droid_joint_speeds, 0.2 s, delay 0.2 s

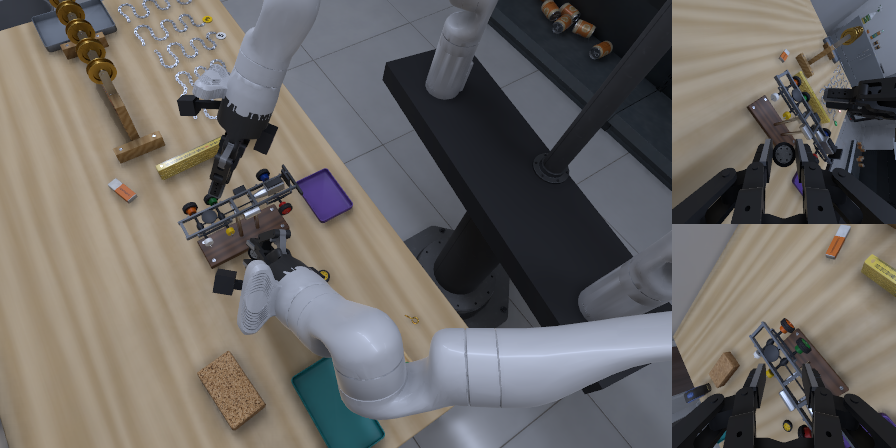R joints 45 40 46 79 -45 46 -25, 701 -89 183, 47 19 -86, -48 -77 -42, 40. L joints -19 56 -48 70 -15 47 25, 696 64 175, 17 -77 -62, -45 -62 65, 25. Camera 744 364 828, -25 -41 -88, -91 40 7

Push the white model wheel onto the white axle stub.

[-0.13, -0.15, -0.30, 0.20, -0.26, -0.23, 1.01, 0.53, -0.01, 0.01, -0.01, 0.02, -0.02, -0.02, 0.00, 1.00]
